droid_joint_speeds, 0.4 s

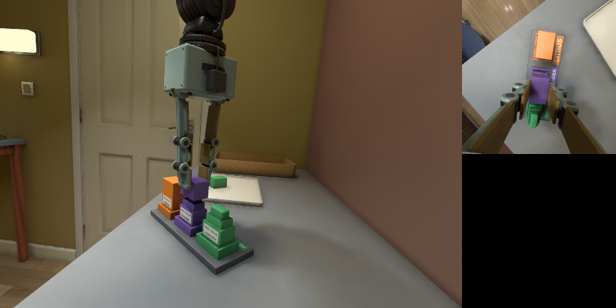R joints 2 33 116 1 31 -90, 699 -16 133, 0 0 -100, 100 -3 0, 34. Torso joints 143. Base. Camera 441 -385 252, 69 71 -15, 72 -69 8

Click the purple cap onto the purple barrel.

[0.00, 0.07, 0.03, 0.00, -0.10, 0.00, 0.87, 0.000, 0.000, 0.000, 0.000]
